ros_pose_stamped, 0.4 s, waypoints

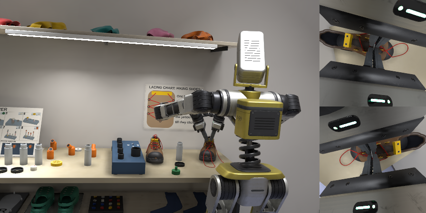R 462 10 136, 25 17 -95, 92 -36 17, 4. L 474 37 129, -2 -46 -89, -92 36 -17, 4. Base. Camera -1269 656 554, 98 -17 -13, -17 -98 6
right_pose: {position: {x: 0.4617, y: 0.0101, z: 0.1362}, orientation: {x: 0.809, y: 0.568, z: 0.152, w: 0.001}}
right_gripper: {position: 0.0040}
left_pose: {position: {x: 0.4737, y: 0.0373, z: 0.1293}, orientation: {x: 0.532, y: -0.813, z: 0.194, w: 0.137}}
left_gripper: {position: 0.0040}
base: {forward: 0.0000, left: 0.0000, turn_left: 0.000}

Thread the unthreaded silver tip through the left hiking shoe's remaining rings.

right_pose: {position: {x: 0.4609, y: 0.0102, z: 0.1359}, orientation: {x: 0.810, y: 0.566, z: 0.153, w: -0.005}}
right_gripper: {position: 0.0000}
left_pose: {position: {x: 0.4739, y: 0.0374, z: 0.1286}, orientation: {x: 0.532, y: -0.813, z: 0.194, w: 0.136}}
left_gripper: {position: 0.0190}
base: {forward: -0.0001, left: 0.0000, turn_left: 0.000}
